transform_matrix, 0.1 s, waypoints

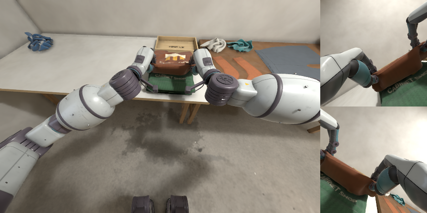R 728 -163 154, 73 4 -68, 68 4 73, 3, tips 22 40 153, 30 64 155, 10 64 156. L 742 43 151, 71 -17 -69, -67 15 -73, 2, tips 24 -42 154, 32 -65 155, 11 -64 156. Base. Head 0 55. Camera 232 0 489, 57 0 -82, 0 -100 0
right matrix: -0.060 0.681 0.730 0.728 0.998 0.042 0.043 -0.163 -0.001 0.731 -0.682 0.154; gripper: 0.003; thumb: 0.022 0.040 0.153; index: 0.030 0.064 0.155; middle: 0.010 0.064 0.156
left matrix: -0.227 -0.670 0.707 0.742 -0.974 0.150 -0.171 0.043 0.009 -0.727 -0.687 0.151; gripper: 0.002; thumb: 0.024 -0.042 0.154; index: 0.032 -0.065 0.155; middle: 0.011 -0.064 0.156
base: 0.000 0.000 0.000
head: 0.001 0.959

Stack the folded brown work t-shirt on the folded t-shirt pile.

right matrix: -0.052 0.641 0.766 0.703 0.999 0.032 0.042 -0.163 0.002 0.767 -0.641 0.129; gripper: 0.000; thumb: 0.025 0.075 0.139; index: 0.028 0.039 0.144; middle: 0.007 0.049 0.148
left matrix: -0.228 -0.628 0.744 0.717 -0.974 0.138 -0.182 0.043 0.012 -0.766 -0.643 0.126; gripper: 0.000; thumb: 0.026 -0.079 0.138; index: 0.029 -0.042 0.144; middle: 0.007 -0.049 0.148
base: -0.001 0.000 -0.001
